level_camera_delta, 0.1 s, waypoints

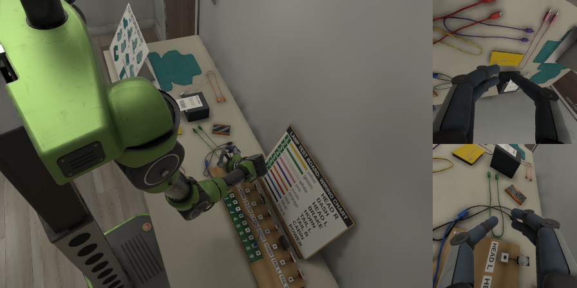R 124 1167 801, -21 50 84, 72 -50 48, 22, tips 0 -20 145, 12 19 147, -12 18 146. L -182 1085 903, 16 88 45, -51 -32 80, 18, tips 0 18 145, 12 -17 146, -12 -17 146. Base. Camera 1252, 6 81 59, 100 -7 0

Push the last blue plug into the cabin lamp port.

R495498500500500499499t500500500i500501500m500500500 L495500500500500499500 B505495499
